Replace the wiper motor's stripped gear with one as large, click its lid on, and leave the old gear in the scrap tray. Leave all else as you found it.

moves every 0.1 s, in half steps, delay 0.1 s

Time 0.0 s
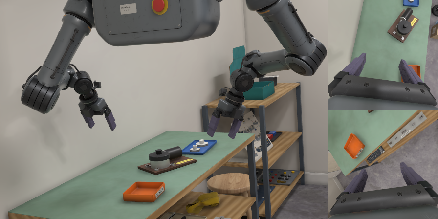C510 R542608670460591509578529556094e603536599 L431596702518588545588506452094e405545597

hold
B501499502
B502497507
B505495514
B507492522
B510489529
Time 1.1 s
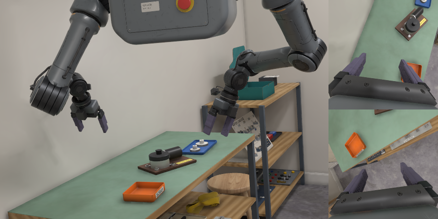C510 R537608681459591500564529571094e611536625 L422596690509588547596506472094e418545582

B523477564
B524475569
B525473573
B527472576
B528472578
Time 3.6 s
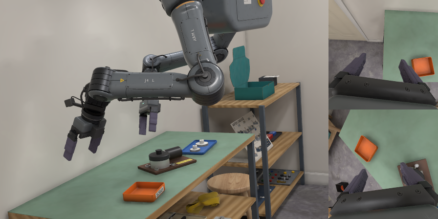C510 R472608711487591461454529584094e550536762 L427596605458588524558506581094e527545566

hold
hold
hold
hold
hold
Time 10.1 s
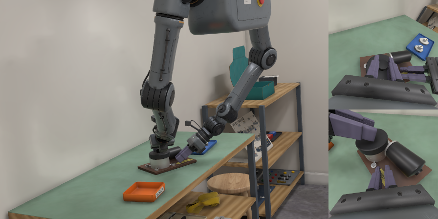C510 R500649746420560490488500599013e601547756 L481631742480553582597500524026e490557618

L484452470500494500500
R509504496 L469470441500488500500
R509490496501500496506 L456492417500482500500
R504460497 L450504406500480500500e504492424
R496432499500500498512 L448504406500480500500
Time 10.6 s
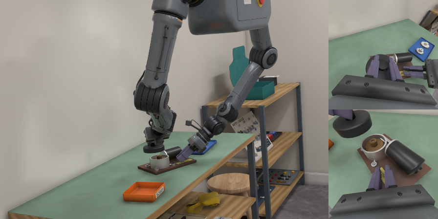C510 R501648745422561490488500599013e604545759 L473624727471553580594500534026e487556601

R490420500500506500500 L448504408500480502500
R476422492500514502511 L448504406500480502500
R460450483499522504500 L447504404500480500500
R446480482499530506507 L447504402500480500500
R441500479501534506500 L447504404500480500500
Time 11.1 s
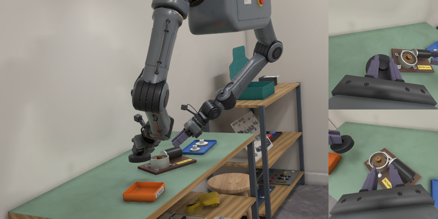C510 R495630743420560500500500600040e608544758 L459625702457553573586500551026e487550583

R447506479501534506503 L447504404500480500500
R459506485501526506500 L448504406500482500500
R472506491501516504500 L450504406500482502500
R487504496500508502500 L450504406500480502500
L450504406500480500500
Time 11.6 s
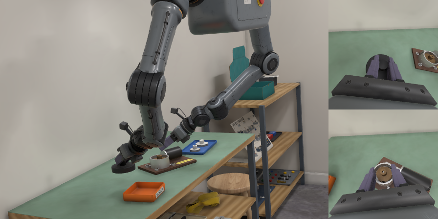C510 R483631739420556519523500597044e600552746 L445626675444553564576500565026e486543569

L449504404500480500500
L450504406500480500500
L455504413500482500500
L461502424500484500500
L472502446500488500500
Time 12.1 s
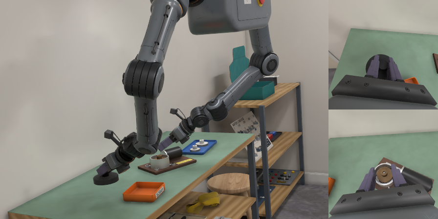C510 R483632739420556520524500597044e600552746 L432627650434553553563500578026e485536560

L482502469500494500500
L493502487
L497500494500498500500
hold
L500500502
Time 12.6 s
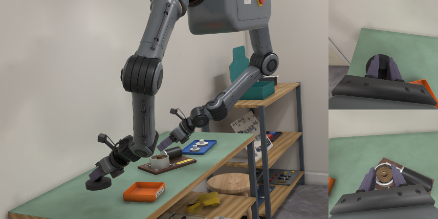C510 R483632739420556520524500597044e600552746 L428627643432553550559500581026e485534559

R498500500500500500497
R494506501
R486514501
R478526502500500500495
R474534503
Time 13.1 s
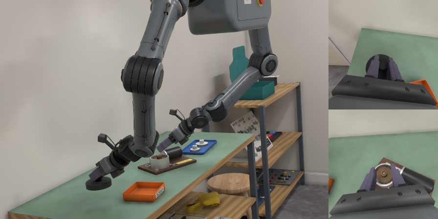C510 R481634739420556520524500597036e597554744 L429627644432553550559500581026e485535559

R484532501
R494528499
R500520500
R500510502
R500504500
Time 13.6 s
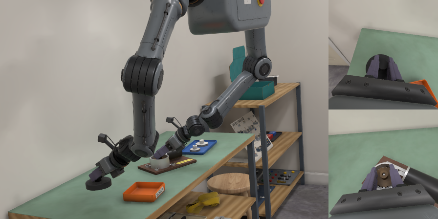C510 R478641740420556520524500597036e592555741 L428627644432553550559500581026e485535559

R502504500
hold
hold
R500500500500500500464
hold
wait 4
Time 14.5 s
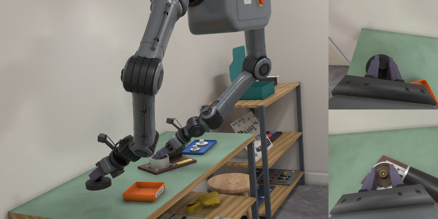C510 R478642740420556520524500597036e592556741 L428627644432553550559500581026e485535559

hold
hold
hold
hold
R500488500
R500474500
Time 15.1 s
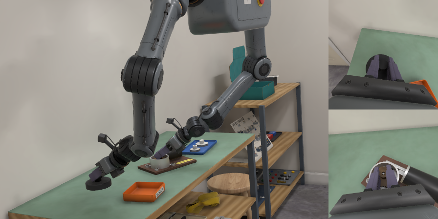C510 R478641740420556520524500597020e592555742 L428627643432553550559500581026e485535559

R500458498
R499450492500498500500e525492514
R492462455500488500500e515498503
R486482417500480500500
R482492393500476500500
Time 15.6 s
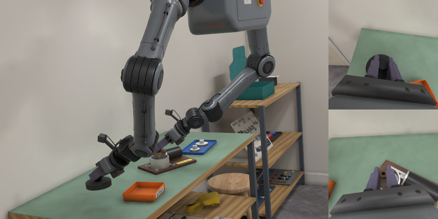C510 R477631733419557515518500598020e596554743 L429627644432553550559500581026e485535559

R483500387500472500500
R483502387500472500500
R483502389500472500500
R483502389500472500500
R485502389500472500500
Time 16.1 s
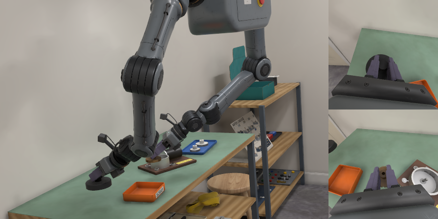C510 R473631702418557494492500600020e589557738 L428627644432553550559500581026e485535559

R485502389498472500500e453504486
R485502389498472500500e440500493
R484502391500474500500e437500487
R486508395500474500500
R491532410500478500500e444502462
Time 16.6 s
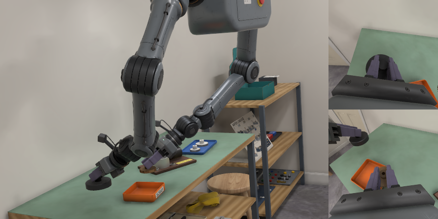C510 R468632672422556473467500595020e574558732 L428627644432553550559500581026e485535559

R494556436500484498500e441498454
R496564468500492498500e455498454
R499558492
R502544500
R502526500500500500500
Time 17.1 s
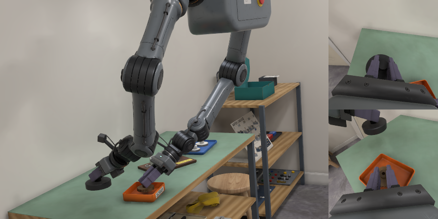C510 R467646660425556465458500591020e563558721 L428627644432553550559500581026e485535559

R500512500
R500504502
hold
hold
R500500502502500500523
hold
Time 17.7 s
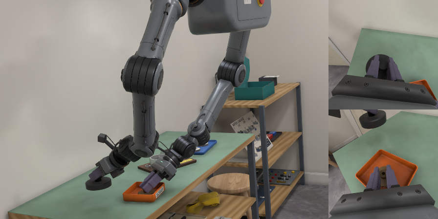C510 R467649660425556465458500591020e562558719 L428627643432553550559500581026e485535559

R500502500500500500500
hold
R500500500
hold
R500496502
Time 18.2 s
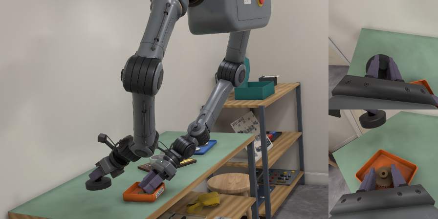C510 R467649660425556465458500591043e562558719 L428627644432553550559500581026e485535559

R502484500
R505464503
R510442510500502500500
R518432529500508500500
R527438556500518500500
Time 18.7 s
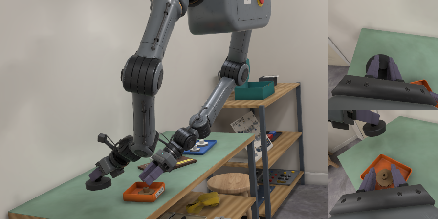C510 R470637663424557468461500592043e569558730 L428627644432553550559500581026e485535559

R534460581500526500500
R536482597500532500500
R536496603500536502503 L503500506
R538500603500536502500 L507500515500504500500
R538502605500536500500 L516500532500508500500
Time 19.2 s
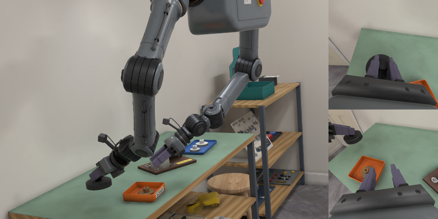C510 R479632689418557491489500599043e585556741 L429627645432553551560500580026e485535559

R538502607500536500500 L526500550500512500500
R538500605500536500503 L534500563500514500500
R540500602500536500500 L537500566500516500500
R540500602500536500500 L535498567500516500500
R540500602500534500500 L535498567500516500500
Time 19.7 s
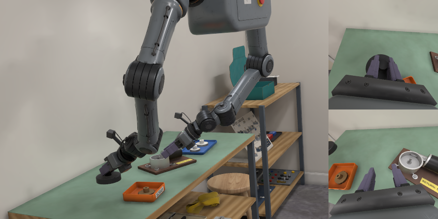C510 R490632718420557518523500597047e597554744 L438627661439553559570500572026e485539564

R540500604500534500500 L535500567500516500500
R540500604502536500500 L535500567500516500500
R542500602502536500503 L535500565500516500500
R541500600500536500500 L535500565500516500500
R544500604500536500500 L535500567500516500500
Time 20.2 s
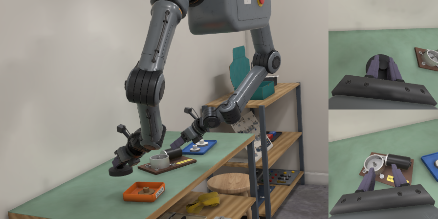C510 R501632746431557544553500585047e604551747 L447627679449553568580500560026e485544572

R544500604500536500500 L535500567500516500500
R542500602502534500500 L536500564500516500500
R543500600502534500500 L535500565500516500500
R545502599500532500500 L535500565500514500500
R543504600500528500500 L535498565500514500500
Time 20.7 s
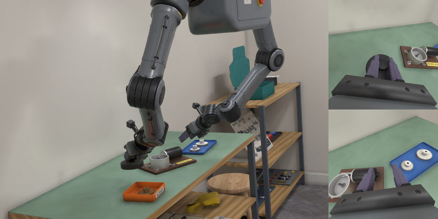C510 R513632774448557563577500563050e608549750 L457627698459553574588500548026e485549582

R544506602500526500500 L530500553500512498500
R541508598500522500500 L521500537500510498500
R542514594500516498500 L512500520500506500500
R542516594500512500500
R539516588500510500500
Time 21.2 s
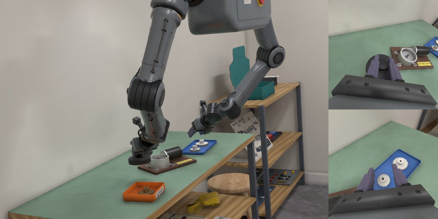C510 R525635801461557572588500548050e610545755 L462627707465553577591500541026e484551588

R534516581
R524514563500502500500
R518510541
R510506521
hold
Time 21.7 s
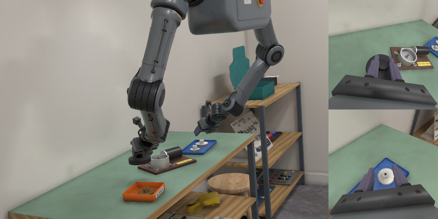C510 R531638816463557573589500545050e609543758 L462627706465553577591500541026e484551588

hold
hold
hold
R498508502500500500497
R495518507500500500490
R492528510
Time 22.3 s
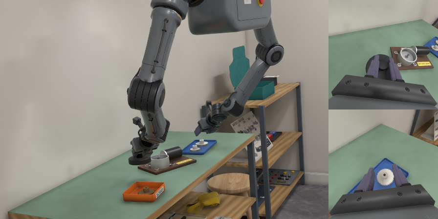C510 R531640817463557573589500545050e608544758 L462627706465553577591500542026e484551588

R492536512
R495536507
R498528502
R500516500
R500508500
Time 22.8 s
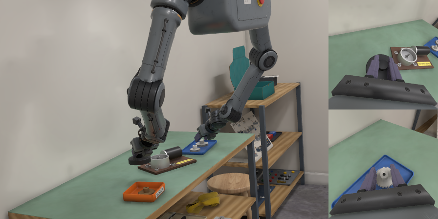C510 R530648819463557573589500545040e600548754 L462627706465553577591500542026e484551588

R500506500
hold
R500502500
R500500500500500500460
R500500500
hold
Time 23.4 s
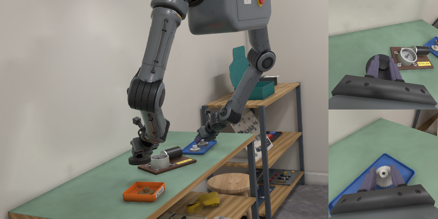C510 R530649819463557573589500545040e599549754 L462627706465553577591500542026e484551588

hold
hold
hold
hold
hold
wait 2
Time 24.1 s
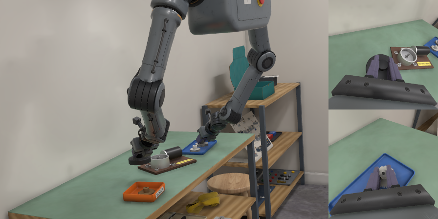C510 R530649819463557573589500545020e599549754 L462627706465553577591500542026e484551588

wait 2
R500488500
R500474500
R495450493500498500500
R486436480500494500500
R467442453500486500500
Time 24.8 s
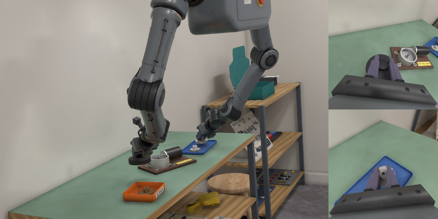C510 R529641817462557573589500546020e607544758 L462627706465553577591500541026e484551588

R449458426500478500500
R439470412500474500500
R438478410500474500500
R439482412500474502500
R438486408500472502500
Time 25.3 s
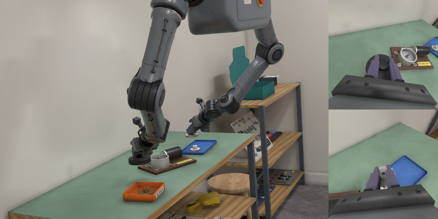C510 R515631796448557563577500564020e609543759 L462627706465553577591500542026e484551588

R438492408500470500500
R438496408500470500500
R438498408500470500500
R440500406500468500500
R440500406500468500500
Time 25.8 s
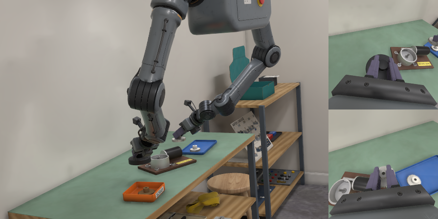C510 R498629771432557546556500583020e604546757 L462627706465553577591500542026e484551588

R440500406498468500500
R440500407498470500500
R445502411500470500500
R453508425500474500500
R465516443500482500500
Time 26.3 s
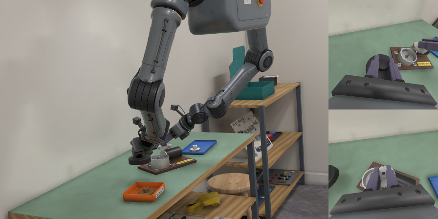C510 R482630745422557525530500595020e594550754 L462627706465553577591500542026e484551588

R480520469500490500500
R496524489
R502516500
hold
hold
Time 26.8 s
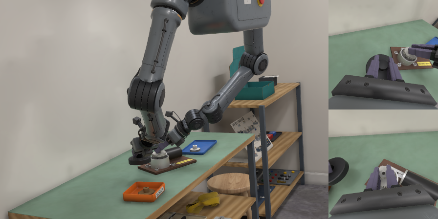C510 R478635740420557520524500597020e591552751 L462627706465553577591500542026e484551588

hold
R500500500
R498502500
R498506500
R498508500
R500508500
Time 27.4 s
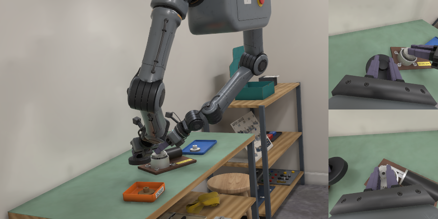C510 R478636740420557520524500597020e590552750 L462627706465553577591500542026e484551588

R500510500
R500510500
R500510500
R500510500
R500510500
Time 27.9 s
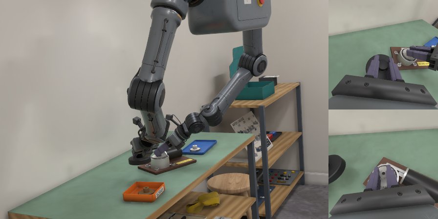C510 R478639740420557520524500597020e589553749 L462627706465553577591500542026e484551588

R500508500
R500510500
R500510500
R500510500
R500508502
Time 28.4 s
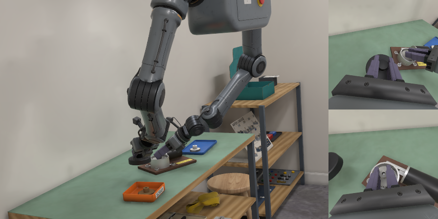C510 R478641740420557520524500597020e588553748 L462627706465553577591500542026e484551588

hold
hold
R500500500
hold
hold
hold
R500500500500500500516
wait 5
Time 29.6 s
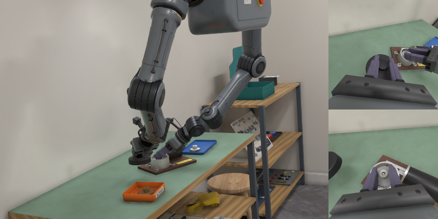C510 R478642740420557520524500597036e588553747 L462627706465553577591500542026e484551588

R500496500
R502488500
R504474501 L503500504
R511456506500502500500 L507500513500502500500
R522446520500506500511 L516498530500504500500
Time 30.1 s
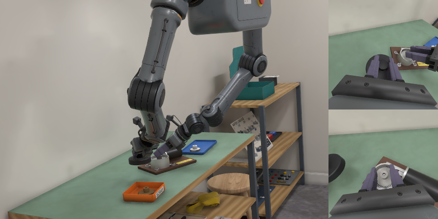C510 R479636740420557520525500597036e591552751 L463627707465553577591500541026e484552588

R539454546500516500500 L526498552500508500500
R553464567500524498522 L536498571500510500500
R557472577500526498500 L544498583500512500500
R560474580500528500521 L548498591500514500500
R559476578500528500500 L548500593500514500500
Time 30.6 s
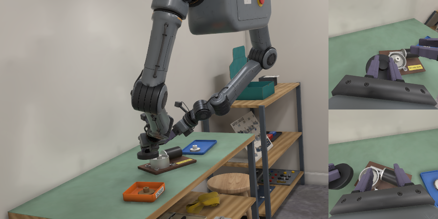C510 R493626757427558536544500590070e604546758 L473627727473553580595500532026e486555603

R557478575500526500507 L544502583500512500500
R551480568500524500500 L535510565500510500500
R540484551500518500503 L522520543500508500500
R527490534500512500500 L510526519
R514494520500508500500 L503522504
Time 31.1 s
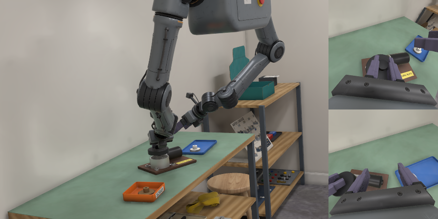C510 R506621773435558549560500580080e612540761 L481631742480553582597500524026e489557619

R505498507 L500510498
hold
hold
L500506498
L500510498
L500512500
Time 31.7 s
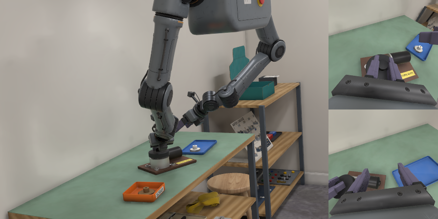C510 R506620774436558550562500579080e612540761 L481633742480553582597500524026e490557620

L498512500
L498512500
L500514500
L500516500
L500522498
